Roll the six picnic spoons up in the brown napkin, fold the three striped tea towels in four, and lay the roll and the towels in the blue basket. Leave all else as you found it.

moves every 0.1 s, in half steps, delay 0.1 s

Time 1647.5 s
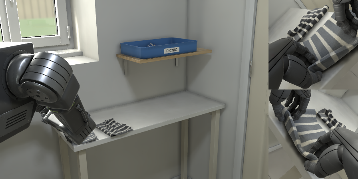C517 R426651558497599514557490582013t513529603i518554605m503556604r489557602l477554592e453595469 L415651583513599497407511466012t513471603i517448604m504445604r489448602l477447592e353579521

Rt500498500r500499500 L497504497t500503501
Rt500497501i500501501m500500501r500501500l500501500 Lt500504501i500497501m500500501r500499500l500499500
Rt500495501i500503501m500501501l500505500 Lt500507501i500495501m500498501r500495500l500494500
Rt500494501i500505501m500502501r500501500l500507500 Lt499508501i500494501m500497501r500493500l500492500
Rt500494500m500502501r500501500l500507500 Lt499508501m500497501l500493500
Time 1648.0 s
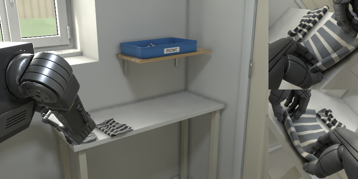C517 R426651558497599514557490582017t513526604i518555605m503557605r490558602l477554592e453595469 L415651583513599497407511466015t513473603i517446605m504444604r489447603l477446592e354579521

Ri500503500m500502501r500501500 Lt499508501i501496500m499496501
Rm500503501 L500504497t499509502
Lt499509502m499496501
Rt500502500i500498500m500500501r500499500l500498500 Lt499505501i500501500m500499501r500501499l500502500
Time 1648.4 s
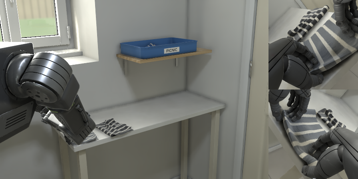C517 R426651558497599514557490582025t513520604i518559606m503557604r490559602l477561592e453595469 L415651583512599497407511466021t513475603i518441605m503443604r489441603l477439592e354579521

Rt500508499i500495499r500494500l500494500 Lt500496499i499504499m500501500r500505499l500505500
Rt501516496i500491498m500498500 L497504497t501487496i499508498m500504499
Rt502521493i499489497m500495499r500494500l500495500 Lt502480493i499510497m500505498
Ri499491497r500494499l500497500 Li500508498m500505499
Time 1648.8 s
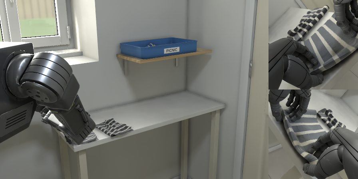C517 R426651558497599514557490582016t513527603i518554605m503556604r490557602l477556592e453595469 L415651583512599497407510466017t513473603i517445604m503442604r489445602l476443592e354579521

R502506496i500492498m500496500r500497499l500497500 Lt501490497i500506499m500505500r500501500l500502500
Rt500504499i500494499r500497499 L497502497
Rt500501500i500495499r500498500l500498500 L497504497i500506498m500505499r500502501l500503500
Rt500502500i500494499r500499500l500498500 Lt500493497i500507498m500506499r500503501l501503500
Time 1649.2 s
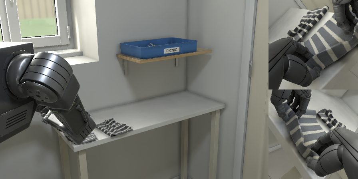C517 R426651559497599514557490582003t514537600i518551604m503554604r490554602l477553592e453594469 L415651583513599497407511466003t515462600i517448604m503444604r489447602l476445592e353579521

Rt500503499m500497499r500499500l500498500 Lt500492497
Rt500506498i499493498m500496499r500498500 Li500508498
Rt501511496i499491497m500494499l500499500 Lt500491497m500506499r500502499l500501500
Rr500498499 Lt500491496
Rt501511495i500490496r500497499l500499500 Lt500490496i499509498l500501500
Rm500494498l500498500 Li499509497m500507498r500502500l500501500
Ri499489496r500499500 L497504497l500501500
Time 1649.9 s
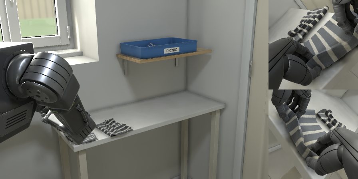C517 R426651559497599514557490582002t514537601i518551605m503553605r490551601l476549592e453594469 L415651583513599497407511466002t515462601i517449605m503446605r489451602l477449592e353579521

Rr500499500 Lt500489495i500510497l500501500
Ll500501500
hold
Lm501507498r500501500l500501500
hold
Lr500502500
Lt500488495m500507498
hold
Li499510496
Ll500501500
Li500511496m500507498
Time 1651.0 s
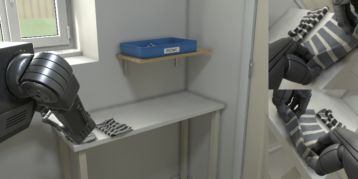C517 R426651559497599514557490582002t514537601i517551605m503553604r489551601l476548592e453594469 L415651583513599497407511466002t515462602i517449605m503447605r489452603l477451592e353579521

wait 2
R503502494 L499500499
R504496496500502500500e508496503 L499496499500500500500
R504492496e514494506 L500490500
R504488496r500499500e517492509 L500486500501500499500
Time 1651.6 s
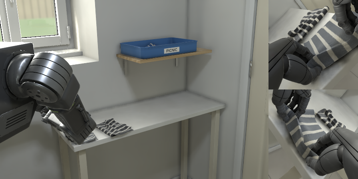C517 R426651559497599514557490581002t514537601i517551605m503553605r489551601l476548592e453595469 L415651583513599497407511466001t516462602i518449605m503448605r489453602l477452592e353579521

R506486495501500499500t501511495m500494498e515490508 L501484499t500488494m500505498
R506484495r500499500e515490508 L501482499m500505498r500501500
R507484496e514488509 L503482497501500499500
R504484496501500499500r500499500e514490509 L501482499
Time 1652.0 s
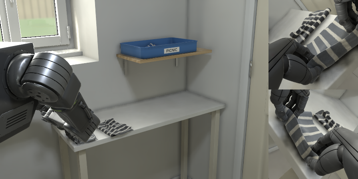C517 R427648558498599515557489581001t514537601i517551605m503551605r489550602l476548592e457593470 L415648584513599497407512466000t516462601i518449605m503451604r489454602l477452592e351578522

R503484497i500489496r500499500e514488509 L501482499l500501500
R504484496503500497500r500498500e514488509 L501484499501500499500t499488494i499512496
R506484497e514488509 L503484497
R504486496e511488509 L501484499
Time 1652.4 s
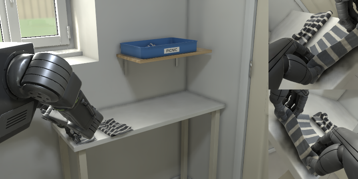C517 R427646558499599516557488581001t514537601i518551605m503551605r489549602l476548592e459591472 L416646584514599498407513466000t516462601i518449605m503451604r489454602l477453592e349577522

R503488497r500498499 L501486499t500487494
R502494496 Lr500501500
hold
hold
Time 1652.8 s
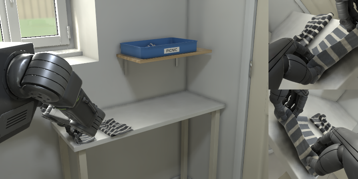C517 R428644558499599516557487581001t514537601i518551605m503551605r489548601l476548592e461590473 L416644584514599498407513467000t516462602i518449605m503451604r489455602l477453592e348577523

hold
R502492496m501495498e499492501 L499490499e506494500
R502480496e499480501 L499478499e506482500
R502462496e499464501 L500462497e504466499
R502448496e499452501 L500446497e503454500
R502436496e501446501 L500434497e499444501
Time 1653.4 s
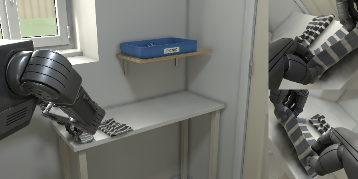C517 R428642558499599516557487581001t514538601i518551605m504551605r489548601l476548592e461587473 L416641584514599498407513467000t516462602i518449605m503451604r489455602l477453592e348574523

R503438497e500446503 L500436497e499444501
R503442497e500448503 L500440497e501448501
R503450497e499450501 L500450497e507452499
R502450496e496450501 L500450497e507452499
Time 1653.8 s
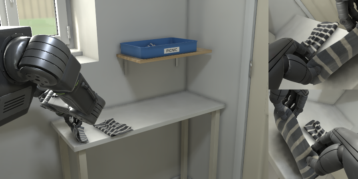C517 R428631558499599516557487581001t514538601i518551605m504551605r489548601l476548592e462578473 L416631584514599498407513467000t516462602i518449605m503451604r489455602l477453592e347564523

R502450496e496448501 L500450497e507450499
R500446497e497446503 L500444497e506448500
R500448497e497448503 L500446497e506450500
R502450496e496450501 L500448497e507452499
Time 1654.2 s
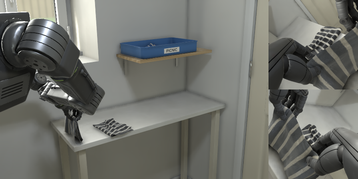C517 R428623558499599516557487581001t514538601i518551605m504551605r489548601l476548592e462570473 L416623584514599498407513467000t516462602i518449605m503451604r489455602l477453592e347556523

R502448496e497448500 L500448497e507452499
R502446496e499446501 L500446497e507450499
R502452496e496448501 L500450497e510450499
R502464496e493452501 L500462497e517458498
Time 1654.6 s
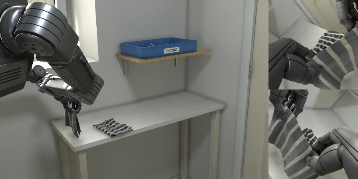C517 R428614558499599516557487581001t514538601i518551605m504551605r489548601l476548592e462561473 L416614584514599498407513466000t516462602i518449605m503451604r489455602l477453592e347547523

Le516474499
hold
hold
hold
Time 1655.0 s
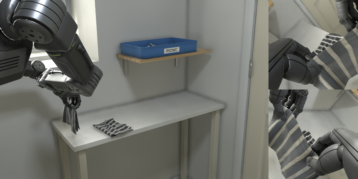C517 R428610558499599516557487581001t514538601i518551605m504551605r489548601l476548592e461555473 L416610584515599498407513467000t516462602i518449605m503451604r489455602l477453592e348542523

hold
L500494497
hold
hold
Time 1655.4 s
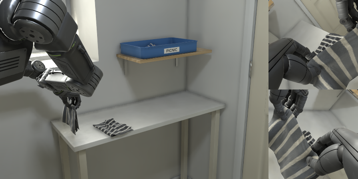C517 R428610558499599516557487581001t514538601i518551605m504551605r489548601l476548592e461555473 L416610584515599498407513467000t516462602i518449605m503451604r489455602l477453592e348542523

hold
hold
hold
hold
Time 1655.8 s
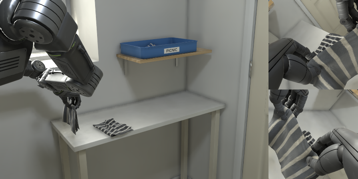C517 R428610558499599516557487581001t514538601i518551605m504551605r489548601l476548592e461555473 L416609584515599498407513467000t516462602i518449605m503451604r489455602l477453592e348542523

hold
hold
hold
hold
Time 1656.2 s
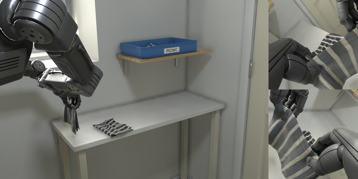C517 R428610558499599516557487581001t514538601i518551605m504551605r489548601l476548592e461555473 L416609584515599498407513467000t516462602i518449605m503451604r489455602l477453592e348542523

hold
hold
R512484492504496496500 L505482490503494494500
R522470488509492495500 L509468483505490490500
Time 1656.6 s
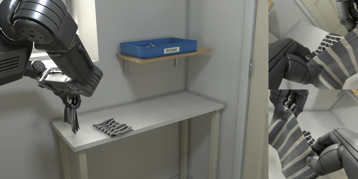C517 R428610558499599516557487581001t514538601i518551605m504551605r489548601l476548592e461555473 L416609584515599498407513467000t516462602i518449605m503451604r489455602l477453592e348542523

R529460484512488492500 L512458478506488489500
R530456482513488493500 L512454475506486486500
R530456482513488493500 L513454473506486486500
R532456484513488493500 L515454475506486486500
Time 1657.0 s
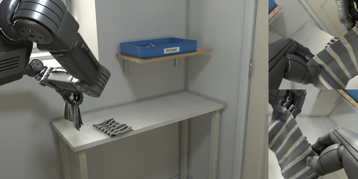C517 R431604557501598522552480583001t514538601i518551605m504551605r489548601l476548592e469555470 L418604582520598502410519461000t516462602i518449605m503451604r489455602l477453592e340540523

R530458482512486492500 L515456475506488486500
R532458484513486493500 L515456475506488486500
R530458485513488493500e550484483 L513456473506488486500
R530458485511488495500 L515454472507486487500
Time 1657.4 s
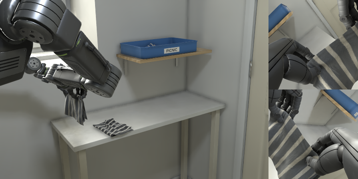C517 R437597555504595530544472585001t514538601i518551605m504551605r489548601l476548592e478555467 L420597578528596507415528455000t516462602i519449605m503451604r489455602l477453592e333536523

R529458484511488495500 L515454469507486487500
R529458484513488493500 L516454471507488487500
R529458484514488495500 L516456471506488486500m501505498
R530458485514488495500 L515456472507488487500
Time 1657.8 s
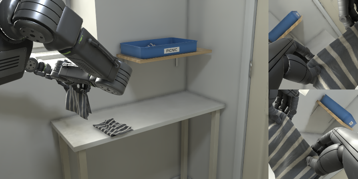C517 R442589553504593537537464586001t514538601i518550605m504551605r489548601l476548592e486552464 L423589575533593514421536450000t516462602i518449605m503451604r489455602l477453592e328536521

R530458485513486496500i499489496 L515458472507486487500
R529458487513486496500 L516456474509486489500
R529458487513488496500 L516458474509486489500
R529458487513488496500e540478478 L516458474509486489500
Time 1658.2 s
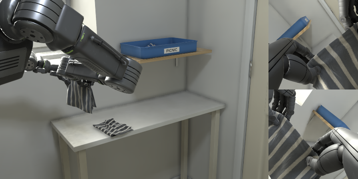C517 R447582551504589545529456585001t514538601i517550605m504551605r489547601l476548592e494550459 L426582570539590520428543446000t516461601i518449605m504451604r489455602l477453592e325543516

R529458487514488495500l500499500e540476478 L516458474510486488500
R529458487514488495500m500494498 L515458475510488488500
R526456487513490496500 L516454476509490489500
R524452485510490499500 L515452478507492493500
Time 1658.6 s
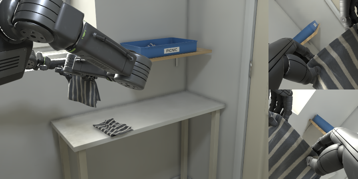C517 R451575550503585552522449583001t514538601i517550605m503551605r489547601l476547592e501546455 L429575567543586529436551443000t516461601i518449605m504451605r489455602l477453592e326550511

R523450486509492497500t501511495 L515450478506492495500e513508499
R522450488507494499500i500488496 L516450479506494495500
R522450488509494497500 L516450479504494493500
R520450486507494499500 L516450479506494495500
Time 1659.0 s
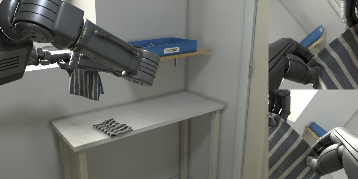C517 R456567548501582557517444581000t514538601i517550605m503551605r489547601l476547592e506542451 L432566563544583534441556442000t516461601i518449605m504451605r489455602l477453592e328553510

R520448486507494499500t500512495 L516448479506494495500
R520448486507494499500e526470484 L516448479507494493500
R522448488509494497500e527468482 L516448479507494493500
R520450486509494497500l501499500 L515450478506494495500
